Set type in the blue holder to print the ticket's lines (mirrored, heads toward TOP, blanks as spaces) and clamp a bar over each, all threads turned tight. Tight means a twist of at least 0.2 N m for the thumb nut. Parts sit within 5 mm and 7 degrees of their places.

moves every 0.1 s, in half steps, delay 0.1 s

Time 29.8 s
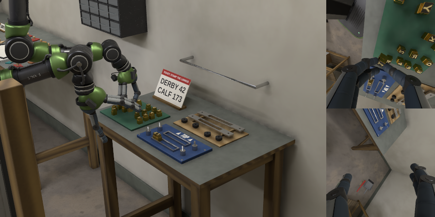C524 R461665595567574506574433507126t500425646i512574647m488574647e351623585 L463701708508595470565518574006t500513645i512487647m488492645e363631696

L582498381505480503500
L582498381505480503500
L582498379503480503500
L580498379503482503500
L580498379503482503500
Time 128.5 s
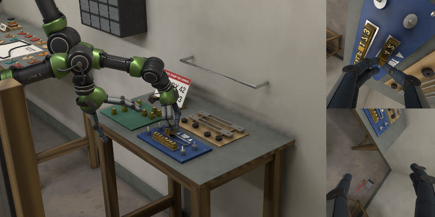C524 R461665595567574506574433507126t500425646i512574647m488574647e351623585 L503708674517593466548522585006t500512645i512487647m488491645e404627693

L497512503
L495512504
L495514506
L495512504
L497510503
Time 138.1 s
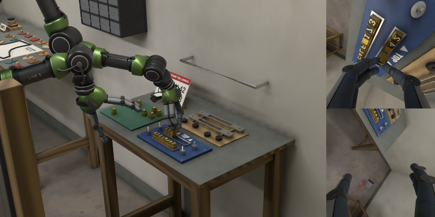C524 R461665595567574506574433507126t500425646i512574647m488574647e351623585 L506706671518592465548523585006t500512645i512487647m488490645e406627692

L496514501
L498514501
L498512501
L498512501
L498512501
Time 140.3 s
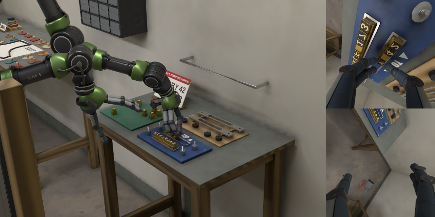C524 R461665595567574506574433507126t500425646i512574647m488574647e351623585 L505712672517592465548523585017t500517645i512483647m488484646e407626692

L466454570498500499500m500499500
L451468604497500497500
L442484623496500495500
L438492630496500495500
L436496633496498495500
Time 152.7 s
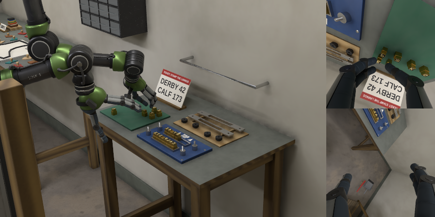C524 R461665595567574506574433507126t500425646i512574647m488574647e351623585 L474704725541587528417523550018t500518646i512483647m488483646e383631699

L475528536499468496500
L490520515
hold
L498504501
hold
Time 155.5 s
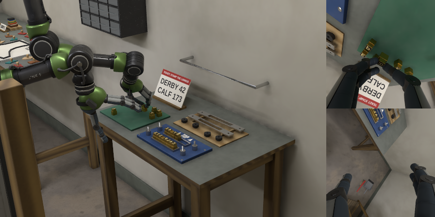C524 R461665595567574506574433507126t500425646i512574647m488574647e351623585 L473704728539587532413523542006t500512645i512487647m488491645e383631699

L559460400505574509500
L567480385505586511500
L573492379503594512500
L574496375501598512500
L574498375499602511500
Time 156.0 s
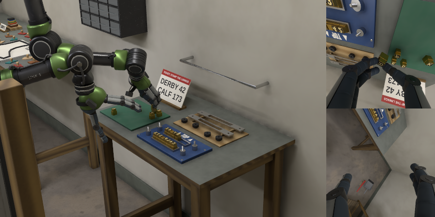C524 R461665595567574506574433507126t500425646i512574647m488574647e351623585 L485700709544589513442517580006t500512645i512487647m488491645e385631698

L574498375497604511500
L574498375495604510500
L574498375495602510500
L572500375492596509500
L571504378491586507500
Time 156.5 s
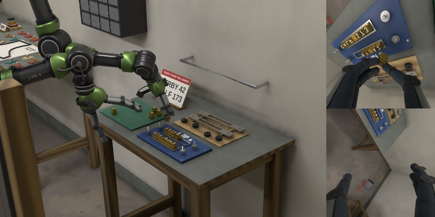C524 R461665595567574506574433507126t500425646i512574647m488574647e351623585 L500700684535592482505517598006t500512645i512487647m488491645e395630695

L565510388491576505500
L549520417492556502500
L529526448494536502500
L512522476
L502512491498508501500
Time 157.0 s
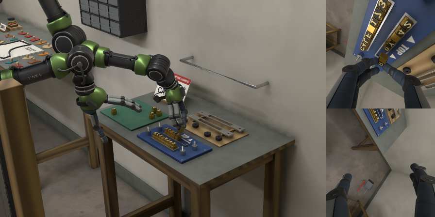C524 R461665595567574506574433507126t500425646i512574647m488574647e351623585 L510703665520592466545522587006t500512645i512487647m488491645e409625690

L499504498
hold
hold
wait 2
Li500508497
hold
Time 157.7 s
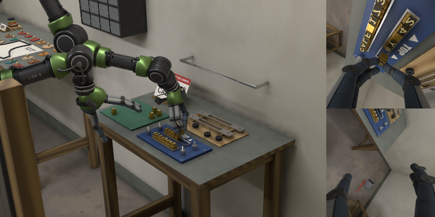C524 R461665595567574506574433507126t500425646i512574647m488574647e351623585 L511705665520592465547523585006t500512645i512487647m488491645e411625690

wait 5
L498502499501502502500
L498506499501502504500
L498508499
L498510501501502502500
L498512501
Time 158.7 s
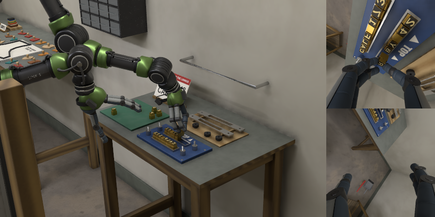C524 R461665595567574506574433507126t500425646i512574647m488574647e351623585 L510706665518592465547523585006t500512645i512487647m488491645e412624689

L499512502
L496512501
L498512501
L498512501
L498512501
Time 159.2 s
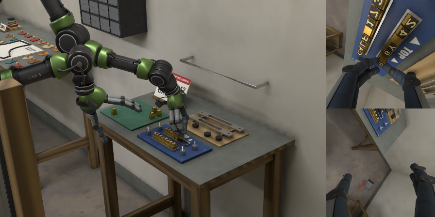C524 R461665595567574506574433507126t500425646i512574647m488574647e351623585 L510708665517592465548523585006t500512645i512487647m488491645e413624689

L495514504
L495512506
L493514506
L495512506
L495510504
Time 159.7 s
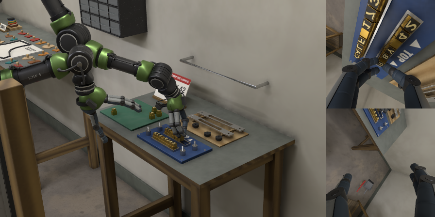C524 R461665595567574506574433507126t500425646i512574647m488574647e351623585 L510711665517592465547523585006t500512645i512487647m488491645e414623689

Lt500498500i500504499
L496500501t500501500i500501500
L498496501t500501500i500498500m500498500
Lt500503500i500497500m500497500
Lt500503499i500496499m500495500
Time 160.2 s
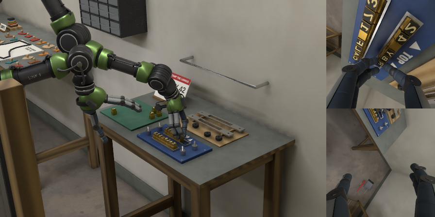C524 R461665595567574506574433507126t500425646i512574647m488574647e351623585 L510712665517592465547523585009t500514645i512486647m488490645e414623689

Lt500503500i500497500
Li500498500m500496501
Lm500497501
Lt500501500m500497501
L497488503
L496466507i500500499
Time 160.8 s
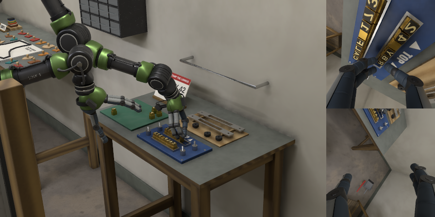C524 R461665595567574506574433507126t500425646i512574647m488574647e351623585 L510712665517592465547523585017t500517645i512483647m488484646e414623689

L488454531499500498500
L476454567497500497500
L464466600496502495500
L458480620496502495500
L454490628496502493500
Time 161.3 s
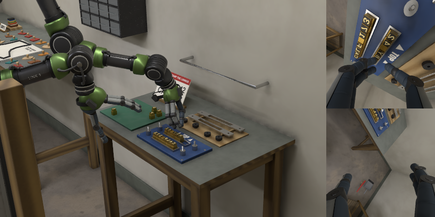C524 R461665595567574507574433507126t500425646i512574647m488574647e351623585 L506705676519591464548523584017t500518645i512483646m488484646e406627693

L454496630494502493500
L452498630494500493500
L454498630495500491500
L454500630495500491500
L452500630496502493500
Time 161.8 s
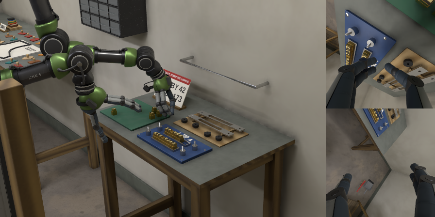C524 R461665595567574506574433507126t500425646i512574647m488574647e351623585 L498704701523589460550524583017t500518645i512483646m488484646e394630700

L454502628496502493500
L456506623
L462514600496500495500
L474522568
L484522538
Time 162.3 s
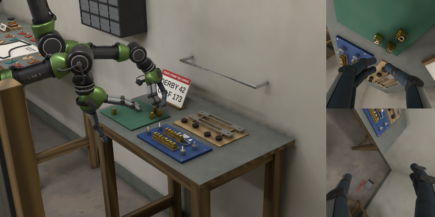C524 R461665595567574506574433507126t500425646i512574647m488574647e351623585 L490706724526587457552525582017t500518645i512483646m488484646e389631703

hold
hold
hold
hold
hold
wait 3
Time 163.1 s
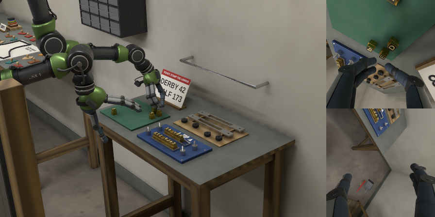C524 R461665595567574506574433507126t500425646i512574647m488574647e351623585 L488708728526586457552525582017t500518645i512483646m488484646e389631704

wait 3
L499508498
L499518498
L501526498
L499528498t500497500i500503500m500504500
L499522498t500496500i500504500
L498514499t500496500m500505500
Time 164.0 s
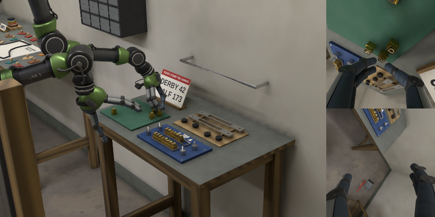C524 R461665595567574506574433507126t500425646i512574647m488574647e351623585 L489712727526586457552525582015t500516645i512484646m488485646e391630705

Lt500496500i500504500m500505500
L498502501t500496500i500504500
Lt500499500i500501500m500501500
Lt500497498i500503498m500502498
Lt500496498i500504498
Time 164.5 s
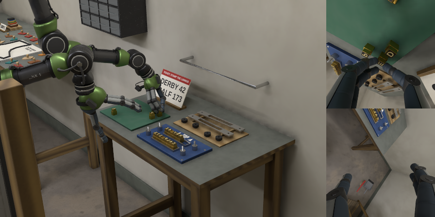C524 R461665595567574506574433507126t500425646i512574647m488574647e351623585 L489714728526586457552525582008t500513645i512486647m488490646e391630705

Lt500494498i500506498m500503499
L498494499t500495499
L498470499t500496499
L500442494
L511426466502500499500i500507498m500501500
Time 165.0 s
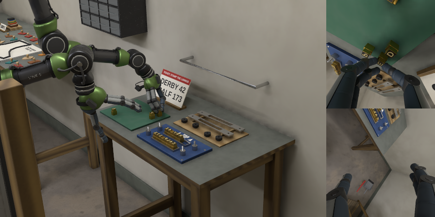C524 R461665595567574506574433507126t500425646i512574647m488574647e351623585 L489713727526586457552525582005t500511645i512486647m488493645e391630704

L524426433502500501500
L535446396503498503500
L545468375504498505500
L549484361506498505500
L552492356506498505500
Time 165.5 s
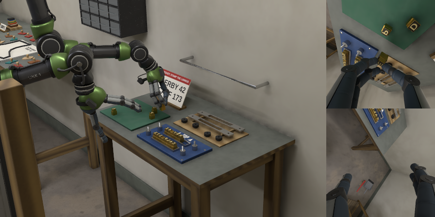C524 R461665595567574506574433507126t500425646i512574647m488574647e351623585 L495701712525588459551524583004t500511645i512486647m488494645e390631701

L550496355506498505500
L550498356506498505500
L550498356504498505500
L550498356504498505500
L549500359504498505500
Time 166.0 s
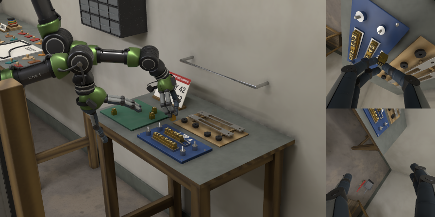C524 R461665595567574506574433507126t500425646i512574647m488574647e351623585 L504701687522590463549522584004t500511645i512486647m488494645e398629697

L547506366504498505500
L535514398503498503500
L522520433
L510518468
hold
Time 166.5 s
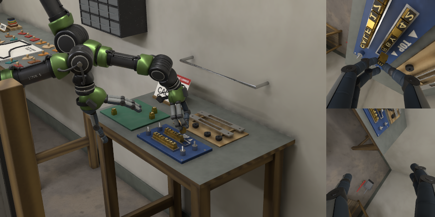C524 R461665595567574506574433507126t500425646i512574647m488574647e351623585 L513703663520592466547522586004t500511645i512486647m488494645e413624689

hold
hold
hold
hold
hold
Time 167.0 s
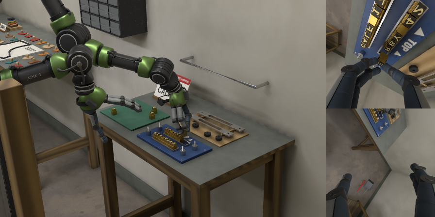C524 R461665595567574506574433507126t500425646i512574647m488574647e351623585 L513705662520592465547522586004t500511645i512486647m488494645e414623688

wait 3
L496498501
hold
hold
Li500508497
hold
hold
L498500501501500502500
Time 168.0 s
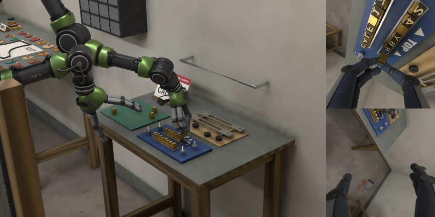C524 R461665595567574506574433507126t500425646i512574647m488574647e351623585 L513705662520592465547522586004t500511645i512486647m488494645e414623688

L498502501501502504500
L498504501502504506500
L498508501
L498510501
L498512501
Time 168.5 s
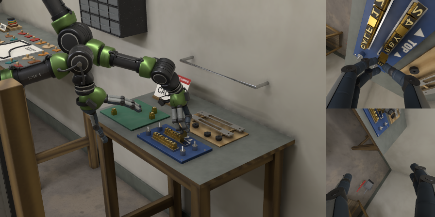C524 R461665595567574506574433507126t500425646i512574647m488574647e351623585 L513706662517592466548522585004t500511645i512486647m488494645e416623688

L498512501
L498514501
L498512501
L498512501
L496512501
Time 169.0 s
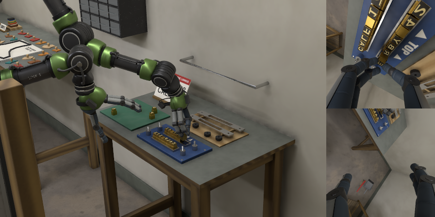C524 R461665595567574506574433507126t500425646i512574647m488574647e351623585 L513709662517592466548523585004t500511645i512486647m488494645e417622687

L497512503
L495514504
L495514506
L495512506
L497510503
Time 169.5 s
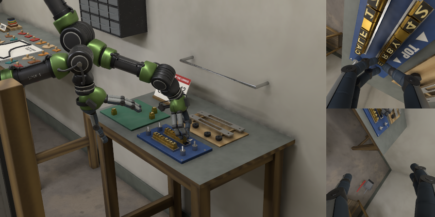C524 R461665595567574506574433507126t500425646i512574647m488574647e351623585 L512712662517592466548523585004t500511645i512486647m488494645e418621687

Lt500498500i500504499
L498500501t500501500i500501500
L496496501t500501500i500498500m500498500
L496496501t500503500i500497500m500497500
Lt500504499i500496499m500495500
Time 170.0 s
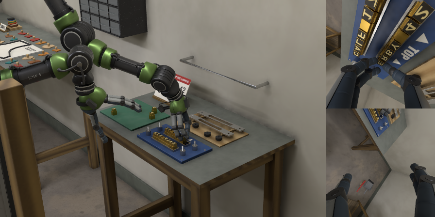C524 R461665595567574506574433507126t500425646i512574647m488574647e351623585 L512712662517592466548523585007t500513645i512485647m488493645e418621687

Lt500503500
Lt500503500i500499500m500494501
Li500501500m500494501
Lm500495501
L497486505t500501500i500501500
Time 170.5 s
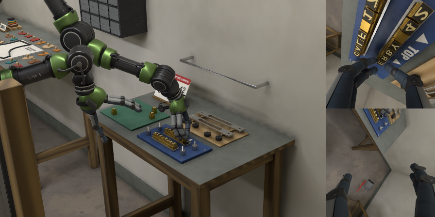C524 R461665595567574506574433507126t500425646i512574647m488574647e351623585 L512712662517592466548523585016t500517645i512482646m488486646e418621687

L495464510
L485452534499500498500
L471454567
L456468600497502497500
L449482619496502495500
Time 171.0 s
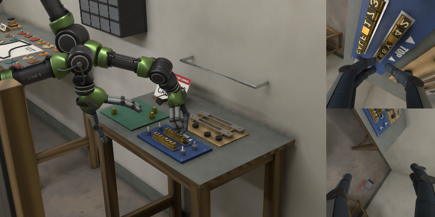C524 R461665595567574507574433507126t500425646i512574647m488574647e351623585 L509705670518592466548522585017t500518645i512483646m488484646e409626692

L445492628494502493500
L446496630
L446498630496502493500
L446498630496502493500
L444500631496502493500
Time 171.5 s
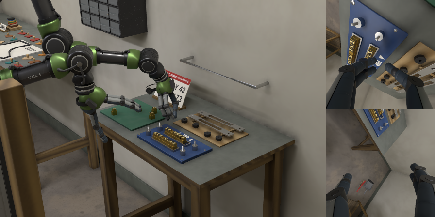C524 R461665595567574506574433507126t500425646i512574647m488574647e351623585 L500704693520590462550524583017t500518645i512483646m488484646e397629698

L444500631496502493500
L444500631496500493500
L446500630496500493500
L447502628496500495500
L448506623496502495500
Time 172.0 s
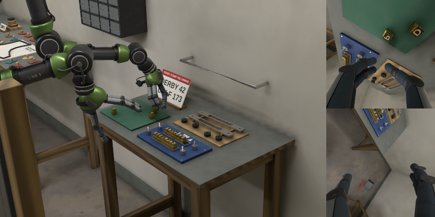C524 R461665595567574506574433507126t500425646i512574647m488574647e351623585 L489704721525588458552524582017t500518645i512483646m488484646e387631702

L457512602
L470520569
L482520538499500498500
L492516515
hold
